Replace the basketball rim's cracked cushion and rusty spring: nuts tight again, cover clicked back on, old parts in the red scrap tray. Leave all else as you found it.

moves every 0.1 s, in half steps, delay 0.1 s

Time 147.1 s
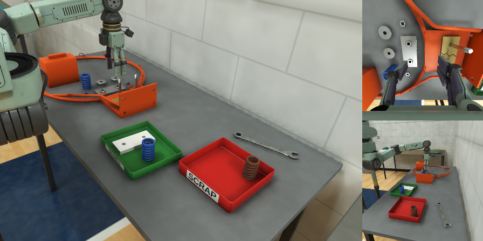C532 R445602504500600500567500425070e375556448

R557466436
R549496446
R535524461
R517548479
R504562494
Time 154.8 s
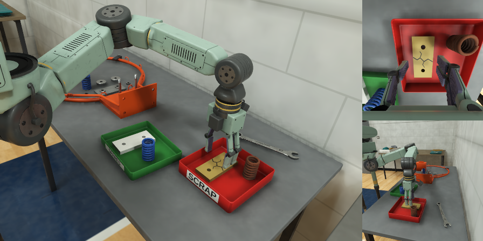C532 R535616403501600500566500425068e459550451

R424468531
R410484534501502502500
R407492536
R405494537499502503500
R403496538498502501500
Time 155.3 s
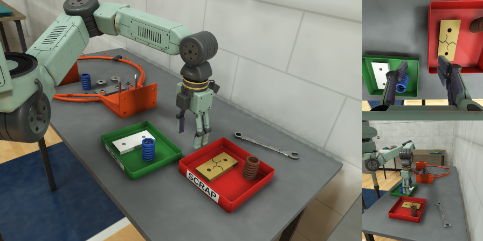C532 R512609412501600501565500424070e437545457

R403496538500502500500
R403498538501504502500e390518502
R405502537
R407514536499502503500
R414526533
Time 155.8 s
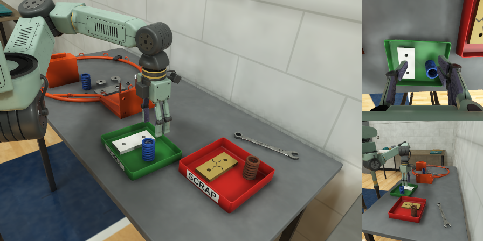C532 R486609422501600500563500422070e406549458

R437540525499502503500
R461544515
R482530508500502500500
hold
hold
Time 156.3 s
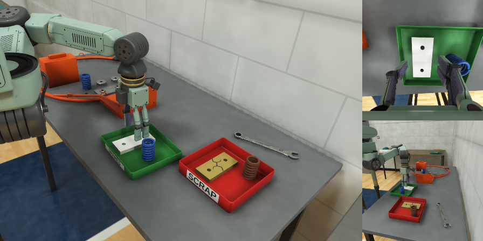C532 R474617426501600500562499421070e387556455

hold
R497522499501502502500
R497544497
R499544498501502502500
R500532500
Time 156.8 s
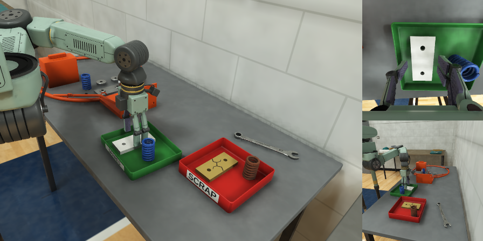C532 R473623426500600500561500420070e388558455

R500518500
R500508500
hold
hold
R500500500500500500478
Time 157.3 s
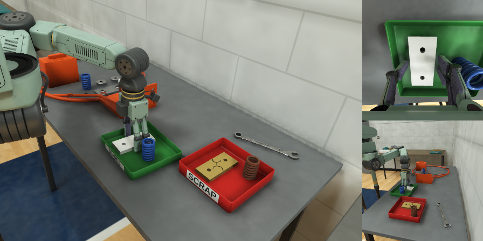C532 R473627426499600500560501420070e389560456

hold
hold
hold
hold
hold
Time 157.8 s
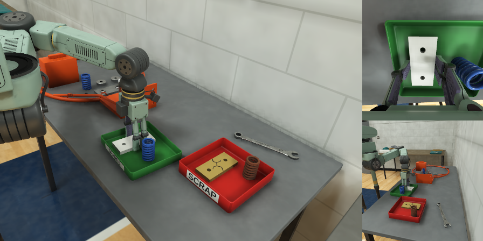C532 R473627426499600500560501420055e389560456

hold
R500498500500500500490
hold
hold
hold
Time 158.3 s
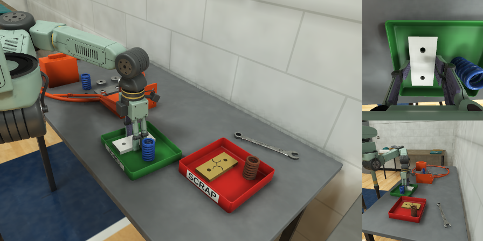C532 R473627426499600500560501420055e389560456

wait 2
R500470500
R500438500
R498420501e494472492
R498418505500500500500
R494424527500498500500
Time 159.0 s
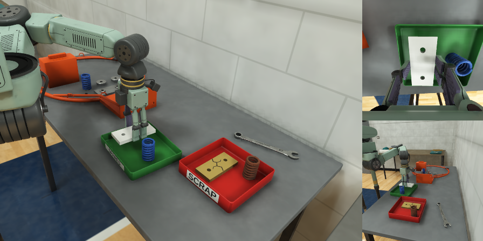C532 R473616426500600501560501420055e388555455

R489440550
R483458573498496501500
R481474587500496500500
R481480591
R480480596503496501500
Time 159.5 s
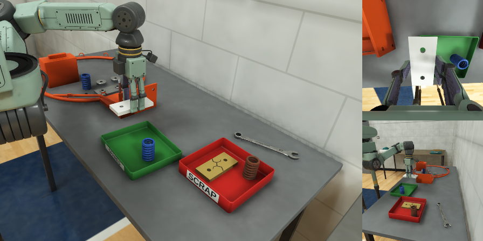C532 R470601441500600499562500422055e381553451

R481482591
R480482594501496502500e490476487
R480482594e494470487
R480478594502496499500
R481480591
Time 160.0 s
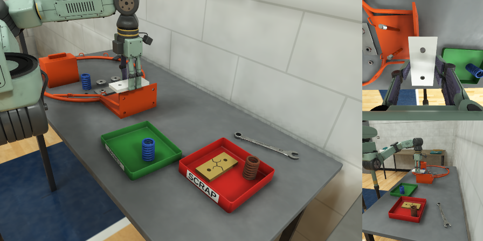C532 R464596467499600499565500424055e378550448

R483484586503498501500
R486504569503498501500
R489524546503496501500
R496524521
R501516506502500499500
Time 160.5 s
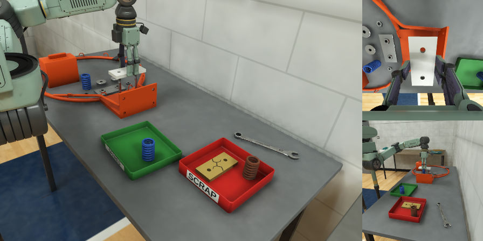C532 R459595487499600500567500426055e379552450

hold
hold
hold
R500500500
R500502500
R500504500497500499500
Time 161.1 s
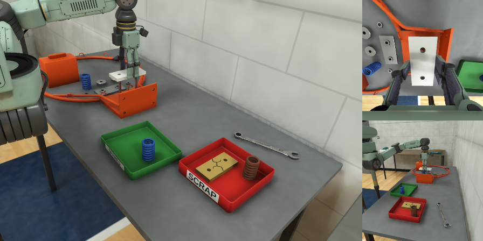C532 R459597488500600501567501426055e379553450

R500506500
R500508500500500500500
R500510500
hold
R498502501
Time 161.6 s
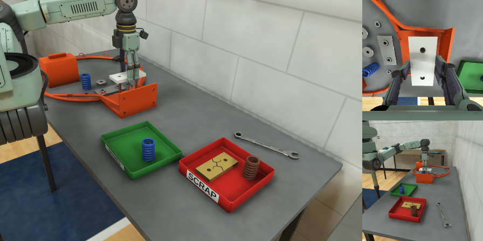C532 R459599488500600500567500426055e379554450

hold
hold
hold
R500534500
R500570500
R500586500
